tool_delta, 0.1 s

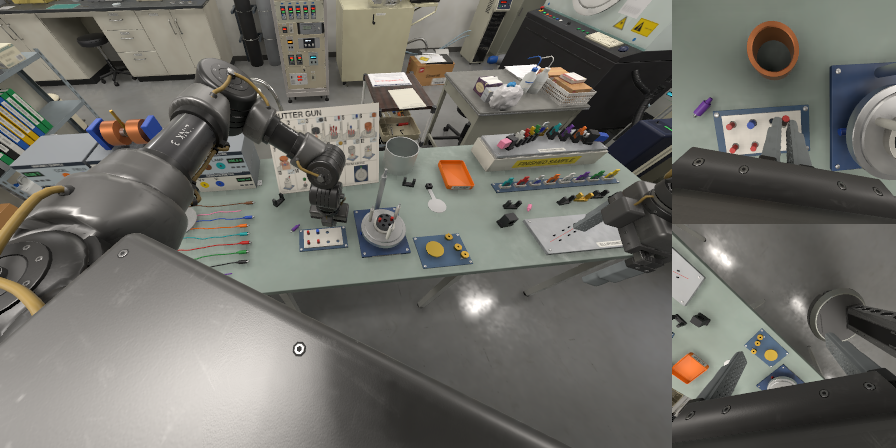R 460 363 191, 0 100 0, -41 0 -91, 110. L -15 626 437, 5 97 25, 98 0 -18, 9. Base. Camera 1544, 0 82 57, 100 0 0

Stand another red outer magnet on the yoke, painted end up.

R499500500 L501500501490515527498 B500500500
